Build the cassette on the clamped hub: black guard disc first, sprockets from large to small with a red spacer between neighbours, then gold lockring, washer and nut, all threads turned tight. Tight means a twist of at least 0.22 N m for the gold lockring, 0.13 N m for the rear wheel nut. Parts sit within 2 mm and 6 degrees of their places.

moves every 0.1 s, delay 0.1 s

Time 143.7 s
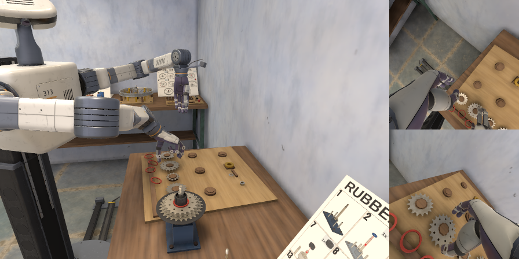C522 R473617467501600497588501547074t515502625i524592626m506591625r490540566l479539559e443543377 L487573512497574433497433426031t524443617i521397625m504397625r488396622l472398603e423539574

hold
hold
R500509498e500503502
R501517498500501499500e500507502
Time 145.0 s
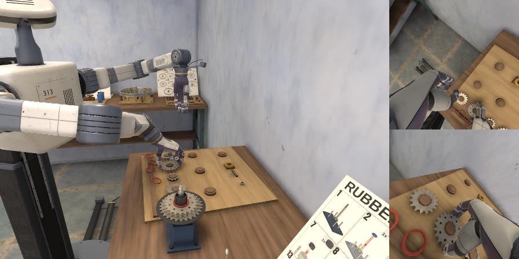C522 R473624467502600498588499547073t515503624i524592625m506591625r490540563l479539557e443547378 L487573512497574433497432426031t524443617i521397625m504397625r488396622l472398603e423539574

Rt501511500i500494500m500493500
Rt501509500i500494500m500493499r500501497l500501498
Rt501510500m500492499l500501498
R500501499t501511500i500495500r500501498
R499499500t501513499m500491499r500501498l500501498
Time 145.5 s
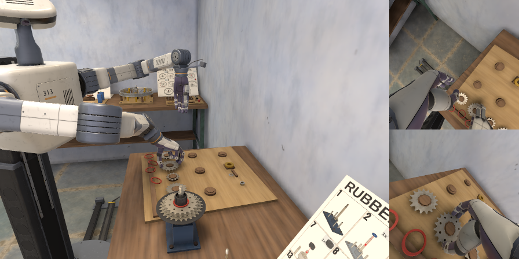C522 R473624467502600498588499547065t515508625i524586625m506589625r490541560l479540554e443547378 L487573512497574433497432426031t524443617i521397625m504397625r488396622l472398603e423539574

R499496500t501514499i499495500
R500490500
R500482500t501515499i499494500m500490499r499501498l500501499
R500482500
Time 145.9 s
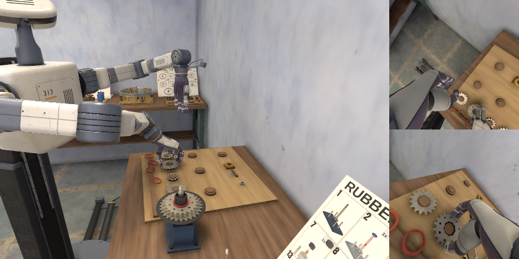C522 R473622467502600498588500547065t515508625i523586625m506589625r490542558l478541552e443546378 L487573512497574433497432426031t524443617i521397625m504397625r488396622l472398603e423539574

R500488500
hold
hold
hold
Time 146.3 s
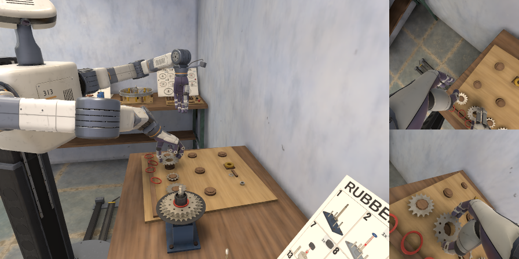C522 R473618467502600498588500547065t515508625i523586625m506589625r489542556l478542552e443543377 L487573512497574433497432426031t524443617i521397625m504397625r488396622l472398603e423539574

R502495490
R504488479501500500500e497490480
R507482469501501500500e494483468
R508478463e492482466
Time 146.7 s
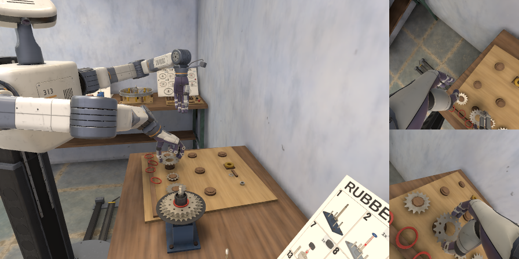C522 R474615462502600498589499547065t515508625i523586625m506589625r489542556l478542552e442542373 L488573512497574432497432426031t524443617i521397625m504397625r488396622l472398603e423538574

R509476458500501501500e488481459
R511472454e484477456
R511472452501501500500e481479458
R511470452501501500500e478479458
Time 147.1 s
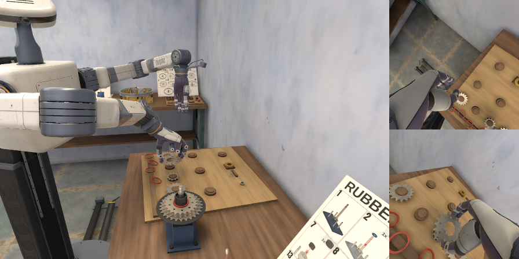C522 R477605445501600499589500546065t515508625i523586625m506589625r489542556l478542552e438534358 L487573512497574432497432426031t524443617i521397625m504397625r488396622l472398603e423538574

R510471452e476481460
R510471452500501501500e474483462
R511471452e472485463
R511472451500502500500e471487466
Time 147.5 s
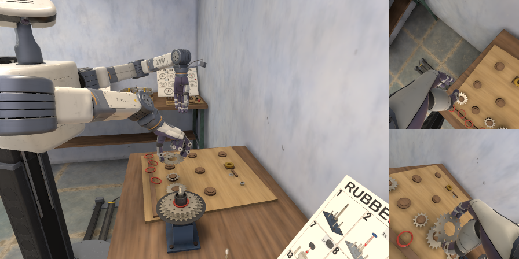C522 R481593425501600500590499544065t515508625i523586625m506589625r489542556l478542552e428526342 L487573512497574432497432426031t524443617i521397625m504397625r488396622l472398603e423538574

R511473451e471489469
R511475449500501501500e471493471
R512480448501501501500e471496473
R512486446
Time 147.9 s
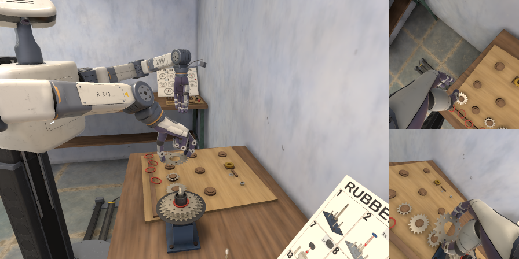C522 R484583406501600500590499543065t515508625i523586625m506589625r489542556l478542552e416522329 L487573512497574432497432426031t524443617i521397625m504397625r488396622l472398603e423538574

R513493445500501500500
R512500447500501500500
R510512456
R508521466500501500500
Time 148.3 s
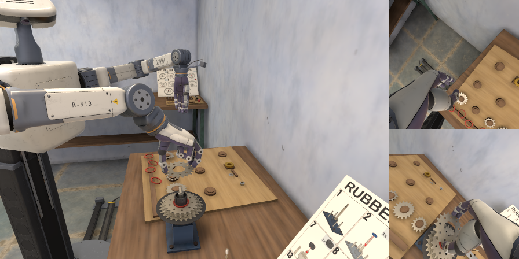C522 R489581384501600501591499542065t515508625i523586625m506589625r489542556l478542552e405524320 L487573512497574433497432426031t524443617i521397625m504397625r488396622l472398603e423538574

R505525480500502500500
R502525491e499508498
R500521498e500505499
R500515500500500500500e501503500
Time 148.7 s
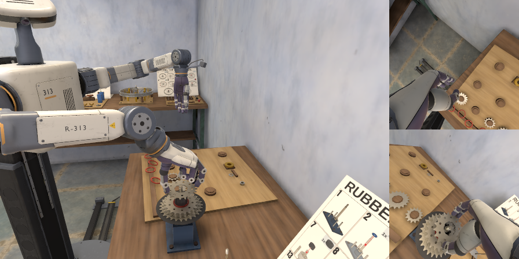C522 R490591377501600501592499540065t515508625i523586625m506589625r489542556l478542552e402530317 L487573512497574433497433426031t524443617i521397625m504397625r488396622l472398603e423538574

R500508501
hold
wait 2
R499500500
hold
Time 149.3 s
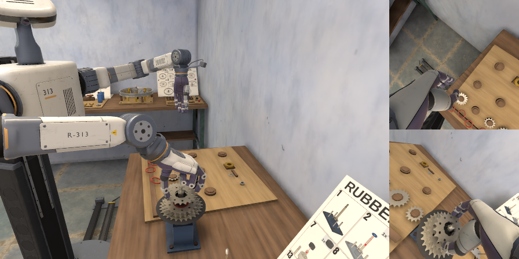C522 R490594377500600501592499540065t515508625i523586625m506589625r489542556l478542552e403530317 L487573512497574433497432426031t524443617i521397625m504397625r488396622l472398603e423538574

R500501501
R500503501
R500503501
R500503501
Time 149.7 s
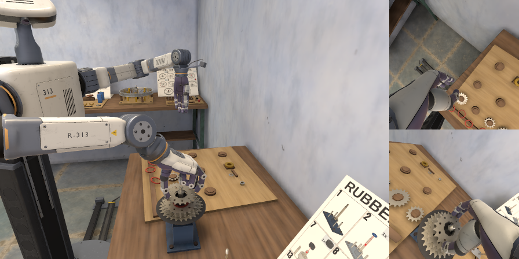C522 R490594377500600501592499540065t515508625i523586625m506589625r489542556l478542552e403531317 L487573512497574433497432426031t524443617i521397625m504397625r488396622l472398603e423538574

hold
R499501500
hold
hold
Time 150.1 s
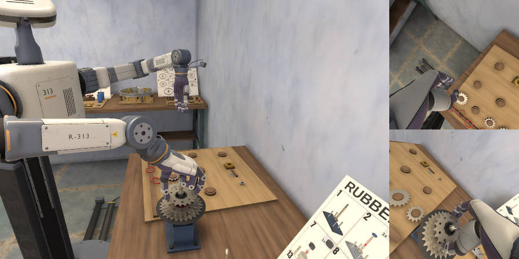C522 R490595377500600501592499540065t515508625i523586625m506589625r489542556l478542552e403531317 L487573512497574433497432426031t524443617i521397625m504397625r488396622l472398603e423538574

hold
hold
R500500500
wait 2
R500503500
R500505500
R500508500
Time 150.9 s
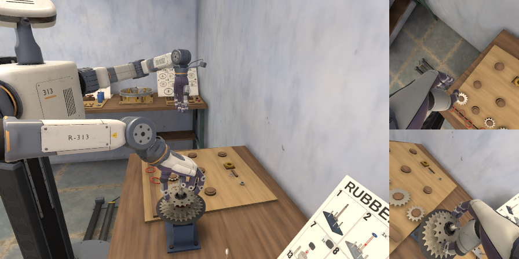C522 R490596377500600501592499540065t515508625i523586625m506589625r489542556l478542552e403531317 L487573512497574433497432426031t524443617i521397625m504397625r488396622l472398603e423538574

R500510500
R500509500
R500506500
R500503500
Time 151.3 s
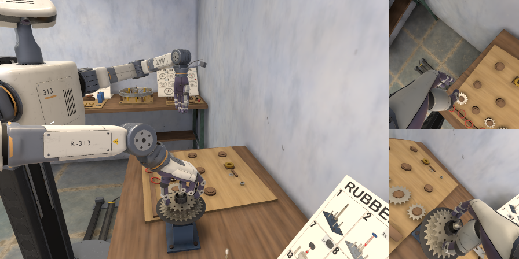C522 R490599377500600501592499540065t515508625i523586625m506589625r489542556l478542552e403533317 L487573512497574433497432426031t524443617i521397625m504397625r488396622l472398603e423538574

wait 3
Rt501513499i500496500m500492499
Rt501505501i500500501m500497500r500499504l500500501
Rt500496500i500505500m500502500l501498503
Rt500492500i500507500m500504500r501498508l501498505
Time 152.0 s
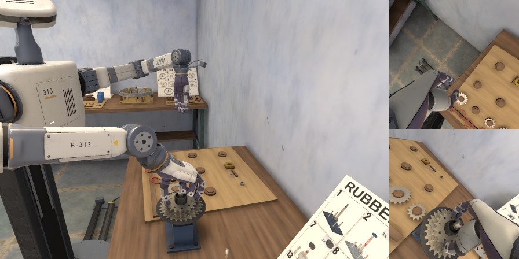C522 R490600377500600501592499540065t515508625i523586626m506589625r490542557l478542552e404533317 L487573512497574433497432426031t524443617i521397625m504397625r488396622l472398603e423538574

Rt500491499m500505500
Rt500492499m500503500r500499505
Rt500497500l500500502
Rt500499500
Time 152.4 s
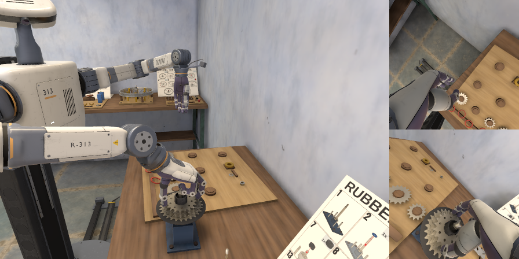C522 R490600377500600501592499540078t515500624i524593626m507593625r490540565l479540557e404533317 L487573512497574433497432426031t524443617i521397625m504397625r488396622l472398603e423538574

Rt500501500l500500502
R500499500
R500495500t500501500l500499501
R500489500
R500480500
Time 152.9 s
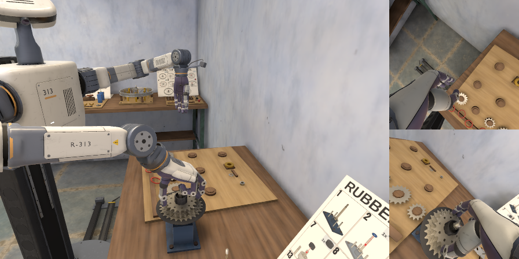C522 R490599377500600501592499540078t515500624i524593626m507593625r490540566l478540559e403533317 L487573512497574433497432426031t524443617i521397625m504397625r488396622l472398603e423538574

R500470500
R500465500e496485500
R500466500e497484501
R500475500
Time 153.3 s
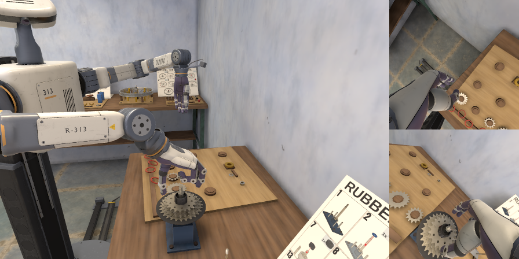C522 R490589377501600501592499540078t515500624i524593626m507593625r490540566l478539559e402529317 L487573512497574433497432426031t524443617i521397625m504397625r488396622l472398603e423538574

R500487500
hold
hold
hold
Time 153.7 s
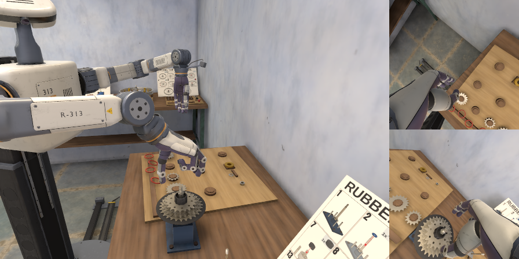C522 R490582377501600501592499540078t515500624i524593626m507593625r490540566l478539559e401526317 L487573512497574433497432426031t524443617i521397625m504397625r488396622l472398603e423538574

R500500500t500499500i499502500m499494499
Rt500495500i496506500m498473491
Rt500491500i493510499m499459473
Rt500489499i493510498m500459460
Ri497506499m500476461
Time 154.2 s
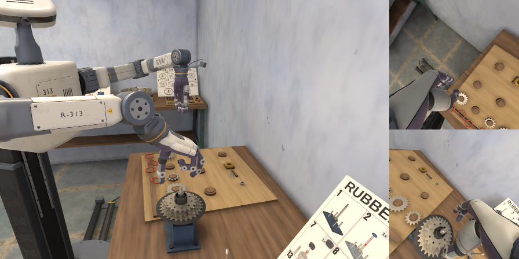C522 R490582377500600501592499540073t515495624i520600625m506568616r490540566l478539559e402526317 L487573512497574433497432426031t524443617i521397625m504397625r488396622l472398603e423538574

Ri498503499m500490475
Ri498501500m501497492
Rm501500495
R500500502t500510501i499495501
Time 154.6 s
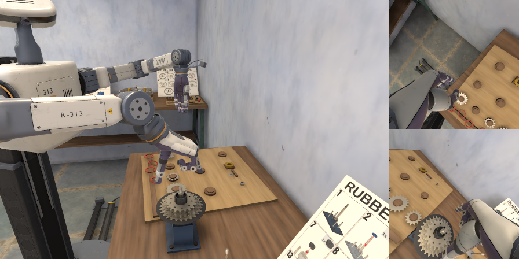C522 R490582377500600501592499540071t515488623i516605624m506543577r490540566l478539559e402526317 L487573512497574433497432426031t524443617i521397625m504397625r488396622l472398603e423538574

R496500509501500500500t501516500i500488501
R491500518502499501500t500515499i500488501
R485500530503499502500t500511494
R481501540503499502500t500511487i500491490
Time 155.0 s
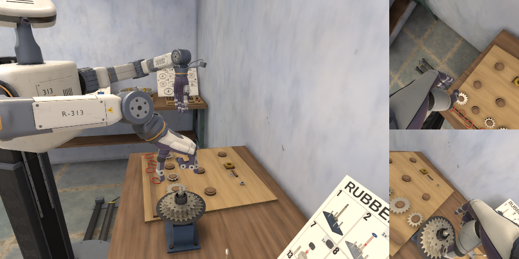C522 R488582381500600503592499540051t515502624i515593626m506544574r490540566l478539559e402526318 L487573512497574433497433426031t524443617i521397625m504397625r488396622l472398603e423538574

R478505548503498502500t501511485i500490486e513495510
R476510551t500505491i501489483e517496513
R474515553503498502500t500504494i500498492e520498516
R475519551503499502500t500501499i500498497
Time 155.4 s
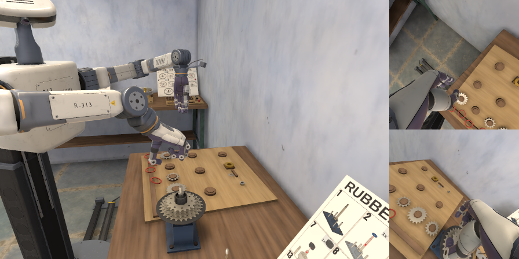C522 R480584399498600506591499542032t516515609i515580612m506544574r490540566l478539559e407525321 L487573512497574433497433426031t524443617i521397625m504397625r488396622l472398603e423538574

R476523550503499502500t500503498i500499501l501500500
R476526550503499501500t500499500i500499500
R477528548503498501500t500503500i501497499m500500499r500500499
R476529548503498502500t500506500i501493498m500500497r500500497l500500498e528519528
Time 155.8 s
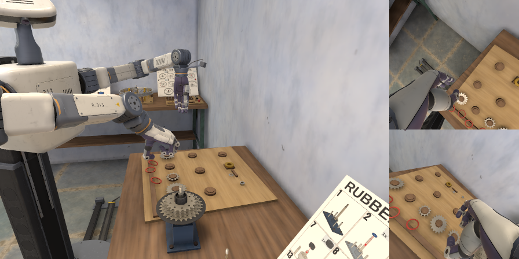C522 R471592419495599510590500543029t516517607i516578610m506544574r490540566l479539559e417527329 L487573512497574433497433426031t524443617i521397625m504397625r488396622l472398603e423538574

R477530548503499502500t500509499i501491497l501500497e528522531
R478530547503499502500t501509497i501491496m500500497r500500497e526526532
R478532546503499501500t500495499i499505499m500499503r500500502l500500502e524530534
R478533544503499501500i499508501r500500502l500500502
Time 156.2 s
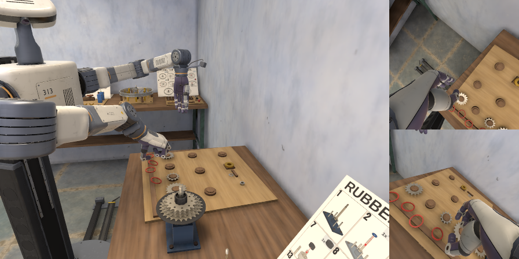C522 R462604439493599514589500545018t516524607i517569607m506544571r490540563l479539557e429536341 L487573512497574433497433426031t524443617i521397625m504397625r488396622l472398603e423538574

R481532538503499501500m500500503
R485529531503499502500r500500501l500500501
R489525522502499501500
R493520515
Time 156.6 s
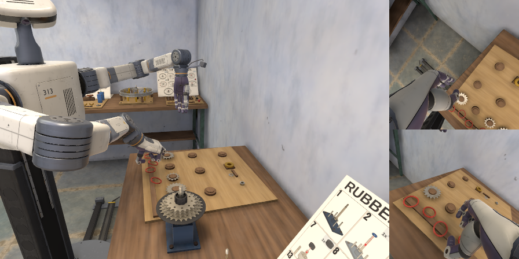C522 R455617455490598517588500547029t516517607i516577608m506544574r490540565l479539559e436549353 L487573512497574433497433426031t524443617i521397625m504397625r488396622l472398603e423538574

R496512508
hold
hold
hold
